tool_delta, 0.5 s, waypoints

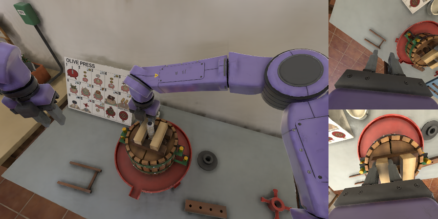R -65 507 332, 0 100 0, 94 0 -34, 29. L -330 392 265, 0 100 0, 98 0 17, 32. Base. Head 0 52. Camera 754, 0 79 62, 100 0 0

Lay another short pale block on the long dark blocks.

R500500488500499499515 L500500500500500500500 B500500500 E500499
